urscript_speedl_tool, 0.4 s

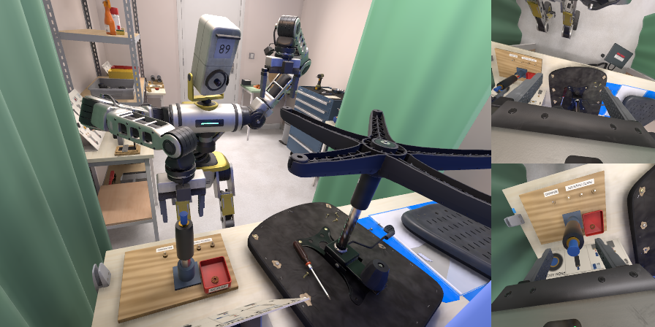R -126 428 466, 0 100 0, 94 0 34, 80. L 132 174 841, 0 100 0, 94 0 35, 110. Base. Camera 707, 5 49 87, 100 -9 0

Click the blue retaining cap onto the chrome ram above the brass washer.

speedl(in_tool([0.074, 0.003, -0.168, 0.00, 0.00, 0.00]), a=5) # right
rq_move(0) # right
speedl(in_tool([0.000, 0.000, 0.000, 0.00, 0.00, 0.00]), a=5) # left
rq_move(0) # left
set_base([0.000, 0.000, 0.000])
